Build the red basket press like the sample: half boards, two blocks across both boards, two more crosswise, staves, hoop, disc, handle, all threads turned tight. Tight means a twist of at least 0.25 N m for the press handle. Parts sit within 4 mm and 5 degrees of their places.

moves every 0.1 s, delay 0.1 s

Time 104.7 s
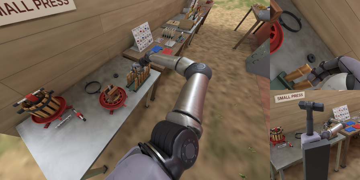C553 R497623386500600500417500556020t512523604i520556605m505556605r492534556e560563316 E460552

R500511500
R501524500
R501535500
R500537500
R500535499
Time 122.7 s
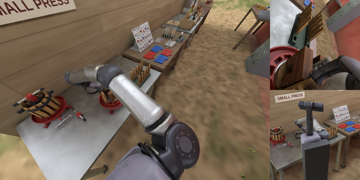C553 R434628347502600500590498543004t512531604i520548605m505548605r492536547e475556306 E460552

Rt500499500i500501500m500501500
Rt500498500i500503500m500503500
Rt500497500i500504500m500504500
R501497499t500495500i500505500m500505500r500499501
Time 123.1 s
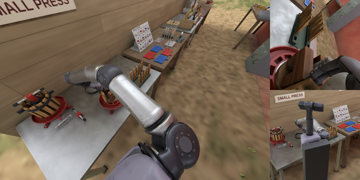C553 R434628347502600500590498543008t512529604i520550605m505550605r492536547e475556306 E460552

R501489499i500504500m500504500r500499504
R500478499i500503500m500503500r500499504
R500466498t501498500r500499505
R500459498r500499504
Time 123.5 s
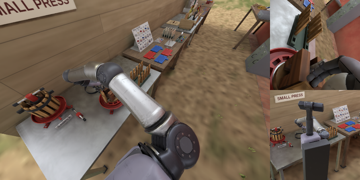C553 R434623347502600501590498543017t512525604i520554605m505555605r492535550e476554305 E460552

R501461498r500499504
R500469499
R500482499
Rr500500501
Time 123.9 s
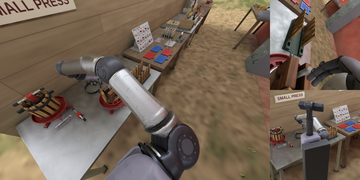C553 R434611347501600501590498543019t513524604i520555605m505555605r492534555e477547304 E460552

hold
hold
B500499500
B499493503
B496480507
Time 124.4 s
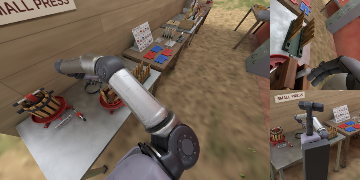C553 R434610347502600501590498543019t513524604i520555605m505555605r492534555e477547303 E460552

B494466513
B492453517
R506499502 B491445521
B490439522
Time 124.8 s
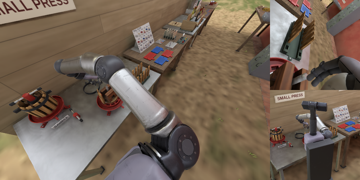C553 R435610347502600501590498543019t513524604i520555605m505555605r492534555e478547304 E460552

B490439523
B491441522
B492448520
B493458516
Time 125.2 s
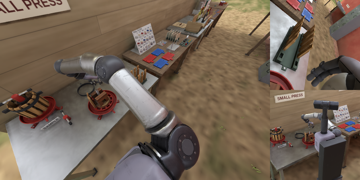C553 R434610347501600500590499543019t513524604i520555605m505555605r492534555e478547304 E460552

B495471511
B497485506
hold
hold
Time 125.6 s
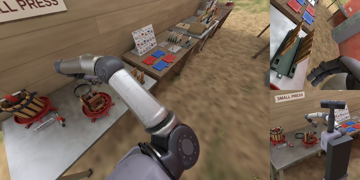C553 R433610346501600500590499543019t513524604i520555605m505555605r492534555e476547302 E460552

hold
hold
hold
hold
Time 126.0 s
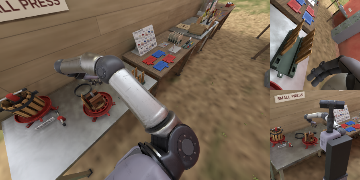C553 R434610347502600501590498543019t513524604i520555605m505555605r492534555e478547304 E460552

hold
hold
R500499499
R501501502498497501500
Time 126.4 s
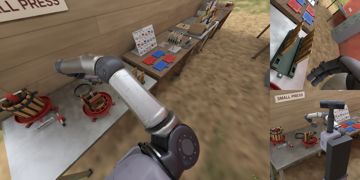C553 R434610347502600501590498543019t513524604i520555605m505555605r492534555e477547303 E460552

R503504505495493502500
R505507510491488503500
R508510515488483504500
R510513519486478506500
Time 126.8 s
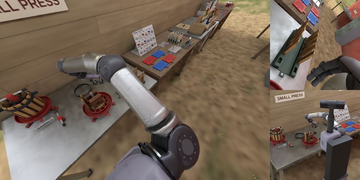C553 R435611348500600495587502549019t513524604i520555605m505555605r492534555e479547305 E460552

R512515522484473508500
R514515524484468510500e533503525
R516515526485463511500e539506526
R519515527487459512500e543508526
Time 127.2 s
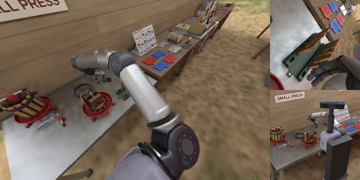C553 R438617355496597476567520571019t513524604i520555605m505555605r492534555e488547312 E460552

R521513528490456513500e546509524
R523511528494455514500e548509521
R524509528499454514500e550510518
R526508527504455514500e551512515
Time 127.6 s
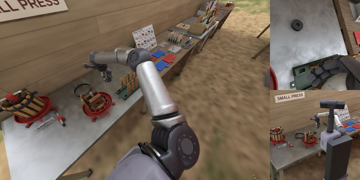C553 R445622365498592461520539590019t513524604i520555605m505555605r492534555e503550321 E460552

R526505527509456513500e551513511
R526502526513460512500e549513507
R526499524516464510500e545513505
R525498522517468508500
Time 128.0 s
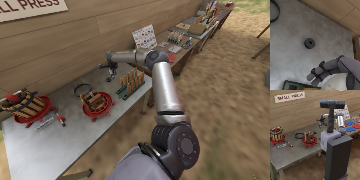C553 R454624375502595469465530589019t513524604i520555605m505555605r492534555e520554325 E460552

R523497520517473506500
R520497517516478504500
R516496513514483503500
R511496509511488502500
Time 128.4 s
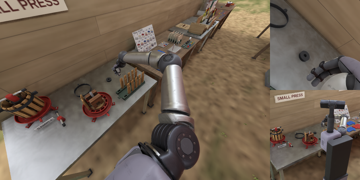C553 R463624384502599489434509575019t513524604i520555605m505555605r492534555e533558325 E460552

R507497505507493502500
hold
hold
hold
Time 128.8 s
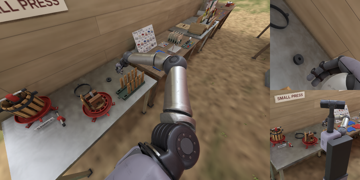C553 R466623387500600500426500567019t513524604i520555605m505555605r492534555e538560325 E460552

hold
R500501499
R499511499500500499500
R498523499
R498533499
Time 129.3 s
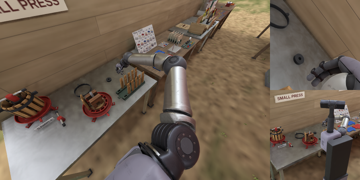C553 R466625387500600500426500567019t513524604i520555605m505555605r492534555e538560325 E460552

R498536499e492516504
R499534499e493515503
R500529498t500503500i500496500m500496500e494514503
R500518499t500504500e495509502
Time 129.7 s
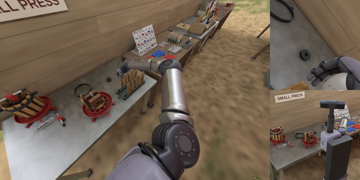C553 R465638387500600500426501567019t513524604i520555605m505555605r492534555e535565326 E460552

R500509499t500504500i500495500m500495500e498506501
Rt500504500i500495500m500495500
Rt500504500i500495500m500495500
Rt500504500i500495500m500495500
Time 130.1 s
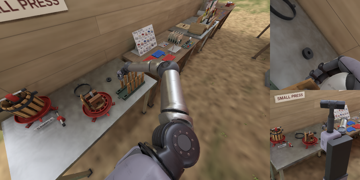C553 R465641387500600500426501567007t513529604i520548605m505548605r492534555e534567327 E460552

Rt500499500i500494500m500495500
Rt500503499i499498499m500499499
Rt501509497i499498498m500498498r500500498
Rt501514496i499498498m500498498
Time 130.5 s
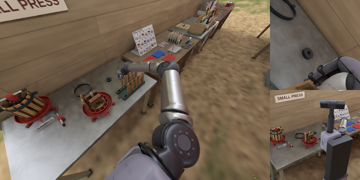C553 R465641387500600500426501567005t513529604i520546605m506546605r492534555e534567327 E460552

Ri499496498m499496498r500500497
Ri499494498m499495498
R500496498t501510497r500500498
R500484498r500500498
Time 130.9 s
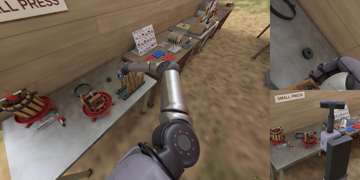C553 R465641387500600500426501567004t513531604i520547605m505547605r492534552e534567327 E460552

R500470496500501500500r500500498
R498458485500505500500
R497453469500510500500r500500498e520468490
R494456450501516500500e523466487
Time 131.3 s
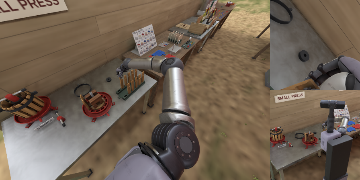C553 R465632384500600500428501570004t513530604i520547605m505547605r492534550e536562326 E460552

R491463437501521500500e520471487
R483472430501523500500r500501498e506476491
R476479428500524500500
R468486429500525500500
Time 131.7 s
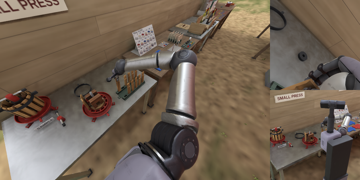C553 R461619364500600501447500585004t513530604i520547605m505547605r492535548e542552322 E460552

R463492431500525500500
R458496433501524500500r499501499e438479498
R455499434500524501500
R451499437500524501500
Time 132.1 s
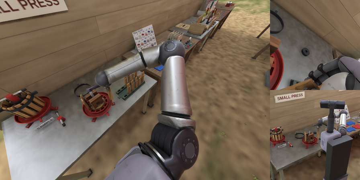C553 R447616337500600502477499597004t513530604i520547605m505547605r491536547e521542321 E460552

R448500441500524501500
R442500447500524500500e417503474
R439501455500523500500e421513469
R445505471500520500500e435520472
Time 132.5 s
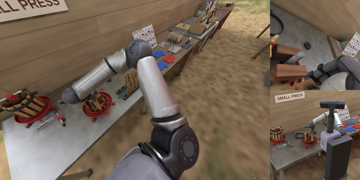C553 R427617318501600502507498600004t513530604i520547605m505547605r491536546e492542312 E460552

R457510489500516500500e452523478
R477512508500510501500
R493512519
R502508518
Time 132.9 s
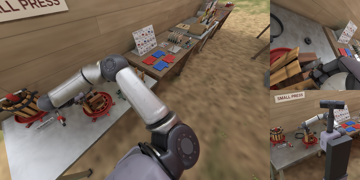C553 R417620317501600501522498598004t513530604i520547605m505547605r491536546e481548307 E460552

hold
hold
R500499499501500500500
hold
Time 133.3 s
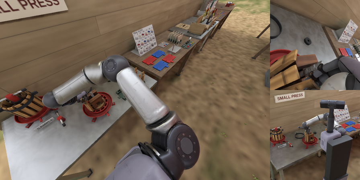C553 R417622321500600501522499598004t513530604i520547605m505547605r491536546e481549308 E460552

R501499499
R503498498
R504498497
R504500497
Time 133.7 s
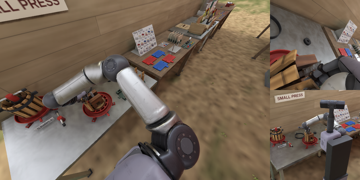C553 R417622321500600502522498598004t513530604i520547605m505547605r491536546e481549308 E460552

R502502498
R501504499
R500505499
R500506499
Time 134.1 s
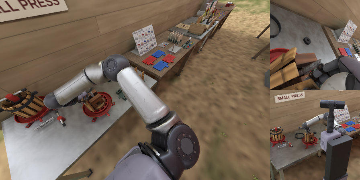C553 R418623320500600502522498598004t513530604i520547605m505547605r491536546e481549308 E460552

R499506500
R499506500
R499506500
R499506500
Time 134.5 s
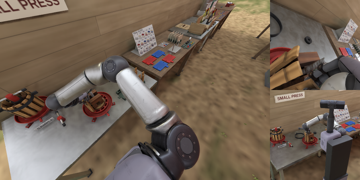C553 R418625320500600502522498598004t513530604i520547605m505547605r491536546e480550308 E460552

R499506500
R499506500
hold
hold
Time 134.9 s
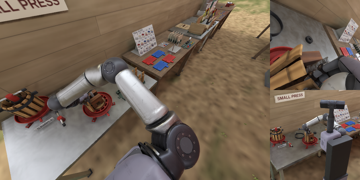C553 R417627321500600502522498598004t513530604i520547605m505547605r491536546e480551308 E460552

hold
Rt501510497
R501500499t500504499i499498499m500498499
Rt500499500i500501500m500501500
Rt500498500i500502500m500502500
Rt500497500i500503500m500503500
R500497499t500496500i500504500m500504500
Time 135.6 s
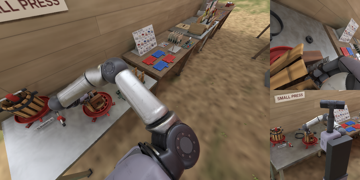C553 R417628321500600502522498598008t513528605i520548605m505548605r491536546e480551308 E460552

R502485501500499500500t500495500i500506500m500506500r500499503e507494503
R506472504500496500500t500497500i500505500r501498505e515486506
R522466516500489500500r501498506e536476515
R538467530500481500500r500499505e557473523
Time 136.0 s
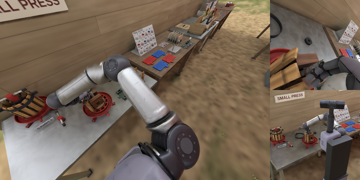C553 R419622322500600502519498598018t513524605i520554605m505554605r492534550e482549309 E460552

R552477540499476500500r500500504e575478528
R559488544499474500500e583489527
R561498545499473499500e586500522
R560504545500473499500r500500501e586510516
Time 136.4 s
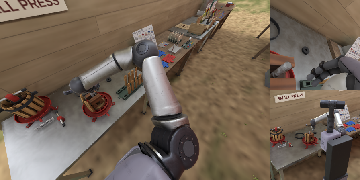C553 R436615336500600501491499600019t513524605i520555605m505555605r492534555e504542317 E460552

R559509545500473500500e584519509
R558514545500473500500e580525503
R558518544499473500500e573530497
R557521544500474499500e564532492
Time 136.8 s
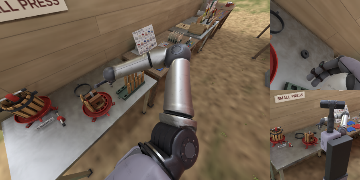C553 R457619352499600501458499591019t513524605i520555605m505555605r492534555e534547322 E460552

R556523544500474499500e554532489
R554525541500475499500
R543530533500479500500
R529535523501486500500
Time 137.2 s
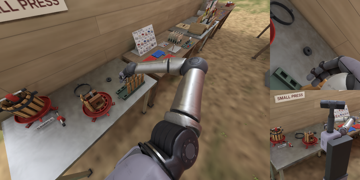C553 R478628369500600499431500572019t513524605i520555605m505555605r492534555e556560318 E460552

R515537512501492499500
R505533504t500505500i500496500m500496500
R500522500i500495500m500495500
R499511499t500505500i500495500m500495500
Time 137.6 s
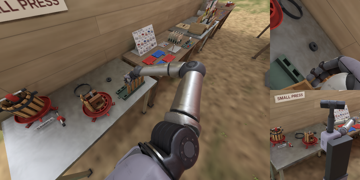C553 R482639372500600500426500567015t513526605i520553605m505553605r492534555e555562319 E460552

Rt500505500i500495500m500495500
Rt500505500i500495500m500495500
Rt500505500i499494500m500494500
Rt500503499i499498499m500499499
